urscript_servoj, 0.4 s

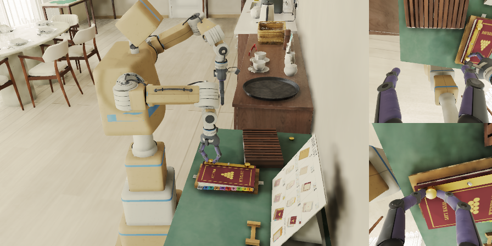R joints 91 4 -121 97 -59 -3 -152, 330 -104 75, 0 0 -100, 90 -43 0, 18, tips 0 -16 145, 0 19 146. L joints 116 8 -103 89 -82 26 -100, 394 112 304, 0 0 -100, 0 -100 0, 126, tips 0 75 146, 0 -74 147. Torso joints 583. Base. Camera 317 -1424 1007, -6 87 -48, 100 4 -6
servoj([1.5935, 0.0649, -2.1204, 1.6991, -1.0225, -0.0530, -2.6523]) # right
rq_move(218) # right
set_thumb([0.000, -0.016, 0.145]) # right
set_index([0.000, 0.019, 0.146]) # right
servoj([2.0271, 0.1370, -1.7916, 1.5486, -1.4264, 0.4458, -1.7472]) # left
rq_move(0) # left
set_thumb([0.000, 0.075, 0.146]) # left
set_index([0.000, -0.074, 0.147]) # left
set_torso([0.583])
set_base([0.000, 0.000, 0.0000])

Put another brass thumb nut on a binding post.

servoj([1.5171, 0.1061, -2.0081, 1.6802, -1.1321, -0.1086, -1.9909]) # right
rq_move(248) # right
set_thumb([0.000, -0.007, 0.142]) # right
set_index([0.000, 0.003, 0.140]) # right
set_base([0.000, 0.000, -0.0003])
